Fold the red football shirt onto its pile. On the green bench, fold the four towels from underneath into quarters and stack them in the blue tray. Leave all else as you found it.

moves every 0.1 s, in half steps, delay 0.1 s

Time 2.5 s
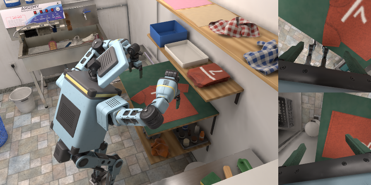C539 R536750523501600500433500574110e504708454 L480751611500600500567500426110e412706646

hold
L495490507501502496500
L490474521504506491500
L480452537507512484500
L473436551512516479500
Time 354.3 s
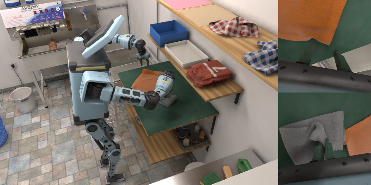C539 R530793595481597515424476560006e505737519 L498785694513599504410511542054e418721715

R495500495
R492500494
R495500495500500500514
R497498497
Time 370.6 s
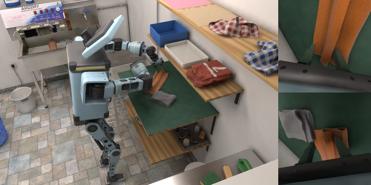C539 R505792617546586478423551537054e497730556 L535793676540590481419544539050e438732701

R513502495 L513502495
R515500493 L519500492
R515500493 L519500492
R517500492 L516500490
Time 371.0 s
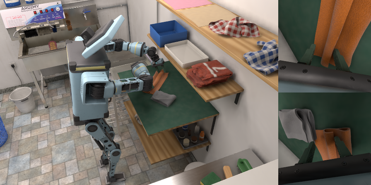C539 R507793616546586478423551537054e498730555 L537794675540590481419544539050e440733699

R517500492 L515500493
R515500493 L517500492
R515500493 L517500492
R517500492 L517500492
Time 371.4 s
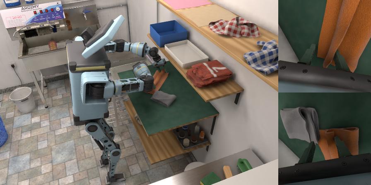C539 R510793615546586478423551537054e499729553 L541794673540590481419544539050e444733696

R515500493 L515500493
R509500496 L509500496
hold
hold
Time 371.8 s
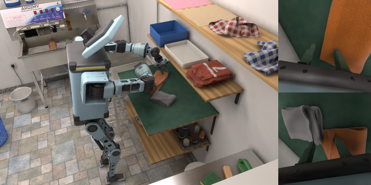C539 R513793613546586478423551537054e500729551 L544794671540590481419544539050e446733693

hold
R503500497
R511498493
R515498493
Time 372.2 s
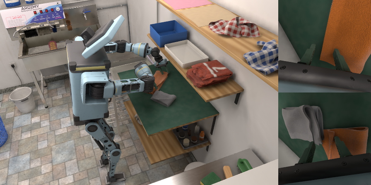C539 R514793613546586478423551537054e500729551 L544794671540590481419544539050e446733693

R513498495
R513500495
R513498493
hold
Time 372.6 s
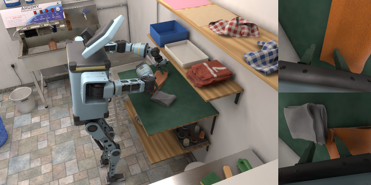C539 R517792612546586478423551537054e501728550 L544794671540590481419544539050e446733693

hold
R500502500
hold
R502500500 L500498500500498500503
R506494499 L500484500497494497500
R511486495 L500470500492490494500e488486519
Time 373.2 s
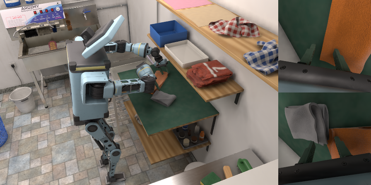C539 R518792611546586478423551537054e501728549 L544794671540590481419544538053e446733693

R513476493501500504500 L499474504489482498500
R512468491504500509500e514476480 L496486509486476503500
R513470487507500511500 L494494508485472507500
R515476484508500508503 L494498510485470507503
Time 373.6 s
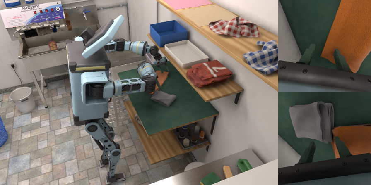C539 R520787610544588479421548538054e503725546 L543789672544588480416548524053e444731697

R516484480512502508500 L494498510485470507500
R519488475514504507503 L494498512486472509500
R520494471514504507500 L494498510488472509500
R522496470514502507500 L494498510488472509503
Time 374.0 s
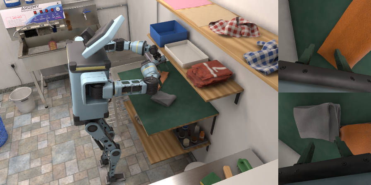C539 R524783606538591486419540543058e507723537 L542789674543588480410544500056e443731698

R522498468514502507500 L494498510488470509500
R522496470514504507503 L494498512487470507500
R520496471514504507500 L494500510487472507500
R520496471516504507500 L494502510488472509500
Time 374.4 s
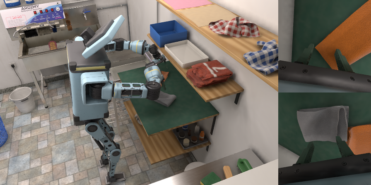C539 R528782599533594495418531548061e508724525 L541788676542589481410537476059e442731698

R522496468516502507500 L495502507488470509500
R524498468514502509504 L495502505490470508503
R522498470514504509500 L495502505490470510500e502492502
R522498470514506507500e496498456 L495502505490470510500
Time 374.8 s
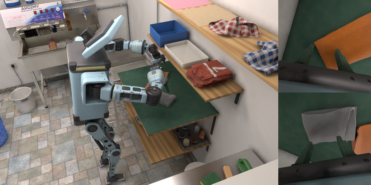C539 R533781592528596505418521553065e509725513 L539789678540590482416528454060e441731699

R524500470512506508500 L495502507490470510500
R526502470512506508504 L495502505490470510500
R524506470512508508500 L495506505490470510500
R524504472512508508500 L495504505492470508500
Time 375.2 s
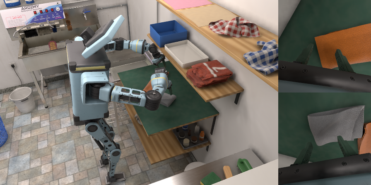C539 R538781586523596514419511558069e507725504 L538789679537591484427518434062e442730698

R519502477510504506500 L495502505492470508500
R514502482507504505500 L493504506490470510503
L495502503490470510500
R503500497 L495502503490470508500
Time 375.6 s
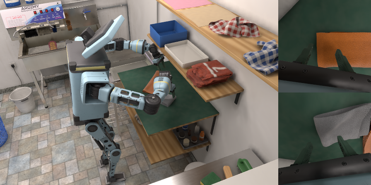C539 R542782581519596520422503562069e506726498 L537790681534593486444508418065e442730698

L497502505491476506500
L497502505495484505500
L498500500498492502500
hold
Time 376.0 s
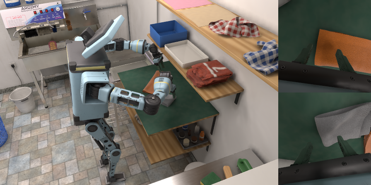C539 R543782580519596520422502562069e506727497 L536790681532594486459500409065e443731698

hold
hold
L500504502499500504500
L500510502500500508500
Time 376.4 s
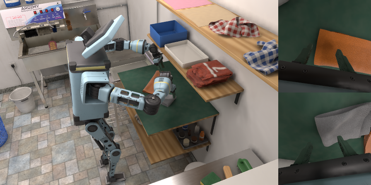C539 R543782580519596520422502562069e506727497 L536790681532594486460500408065e442731698

L502514502501500512500
L503518503502500516500
L503518503502500518500
L500520502502500518497
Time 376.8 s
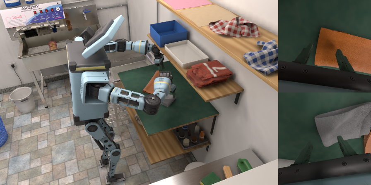C539 R543782580519596520422502562069e506727497 L536793682522597487460496408065e447730694

L500522502504500516497
L500522502503500514500
L500522502502500508500
L500520500501500504496
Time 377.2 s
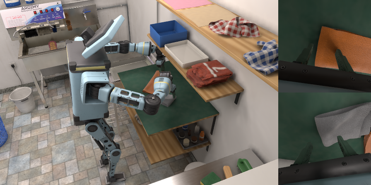C539 R543782580519596520422502562069e506727497 L537798682511599488461493408062e454731685

L498514498
L499506496498500500494
L499506494
L499504494498500500494
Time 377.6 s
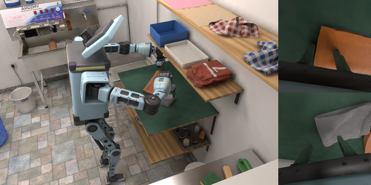C539 R542782580519596520422502562069e506726497 L536800682510599487461492408052e455731683

L496506493
L497506495500500500493
L496504493498500500500
L499504496498500500495
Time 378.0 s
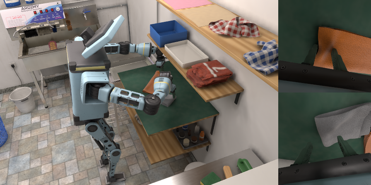C539 R542782580519596520422502562069e506727497 L536800681509599486461491408039e455732683

L499506494
L497504495498500500494
L496504493496500501500
L497506495496500501495
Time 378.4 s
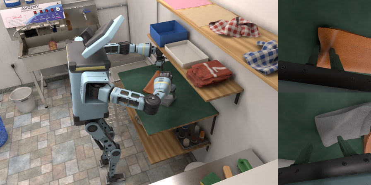C539 R542782580519596520422502562069e506727497 L535799679509598484461489409028e455732684

L496506493497502503500
L496504493495502503494
L496504491493502504500
L496506493494500501491
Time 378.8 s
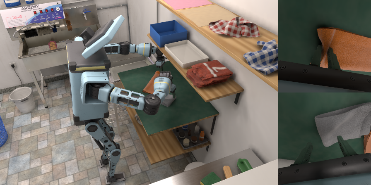C539 R542782580519596520422502562069e506727497 L535799678507598480460485410017e455732683

L496506491496500501491
L496506491498500500495
L496506493498500502495
R500500500
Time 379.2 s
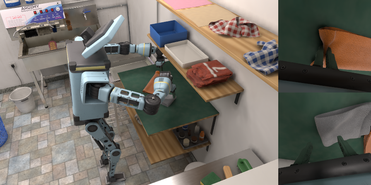C539 R542782580519596520422502562069e506727497 L534799677506597478460482410008e455732683

L499506494500502500500
hold
hold
hold
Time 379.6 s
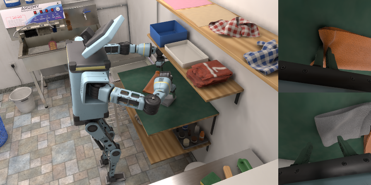C539 R542782580519596520422502562069e506727498 L534799677506597478460483410008e455732683

L499500494499498496500
L496492493498498490500e473500537
L493484489498496484500e459498554
L491476486499496478500e450500559
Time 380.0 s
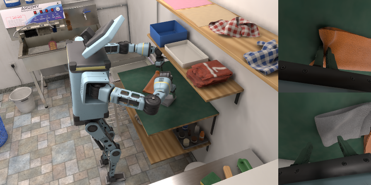C539 R543782580519596520422502562069e506727497 L534798676511597478460484410008e453732686

L489472480499498476500
L489468478501500475500
L486470474501500479500
L485470471502500481500
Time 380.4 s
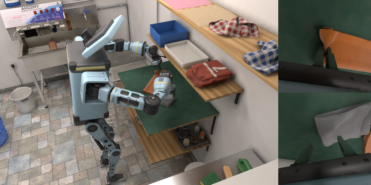C539 R542782580519596520422502562069e506726497 L531792672528594479459492409008e442732697

L482470465504500483500
L479470460505500487500
L477472454506500490500
L477474452507500494500
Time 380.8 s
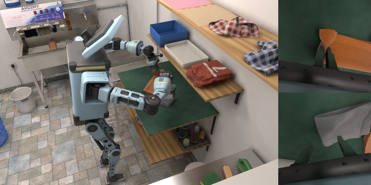C539 R542782580519596520422502562069e506727497 L527785664539591482459499409008e436731703

L476478450508502498500
L477482452506502501500
L481486459505502503500
L485490471505500503500
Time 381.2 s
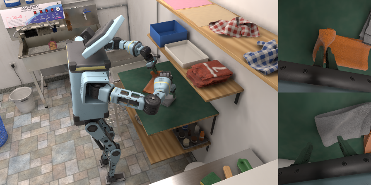C539 R543782580519596520422502562069e506727497 L522781653540591486458504409008e436730703

L492494483
hold
hold
hold
